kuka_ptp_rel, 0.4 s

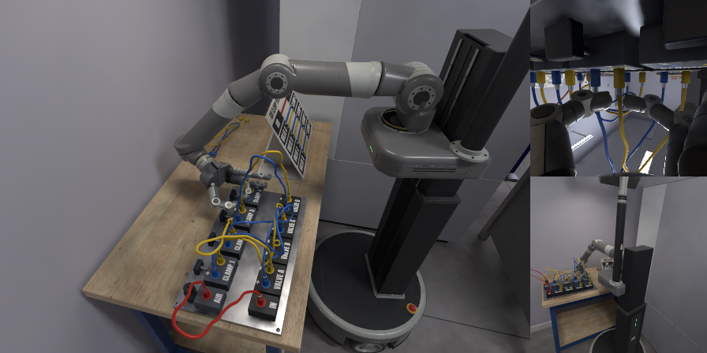R joints 1 79 1 55 -95 -132 -11, 557 161 86, -71 60 -37, -66 -75 5, 13, tips 0 -21 158, 30 122 159, 0 16 157, -30 121 161. Torso joints 868. Base. Camera 430 793 747, 6 -76 -65, -100 -6 -2

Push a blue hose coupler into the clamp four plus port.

PTP_REL {A1 -0.05, A2 -0.05, A3 -0.07, A4 0.13, A5 -0.04, A6 0.12, A7 -0.15}
GRIP(21.7)
SET_thumb({thumb_x 0.0, thumb_y 1.4, thumb_z 0.6})
SET_index({index_x 0.0, index_y 3.0, index_z -1.8})
SET_middle({middle_x 0.0, middle_y -1.3, middle_z 0.6})
SET_ring({ring_x 0.0, ring_y 3.0, ring_z -2.2})
